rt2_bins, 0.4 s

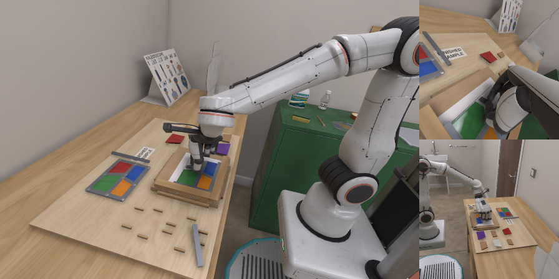R 517 -6 31, 0 6 -100, 34 -94 -5, 0, tips 24 56 154, 26 78 156, 9 63 92, -14 60 82, -31 59 74. Base. Camera 391 541 484, 13 -85 -51, -97 -22 12

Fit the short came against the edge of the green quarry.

0 128 128 128 128 128 128 245 128 120 129 127 136 129 127 127 138 128 126 137 128 126 135 128 128 128
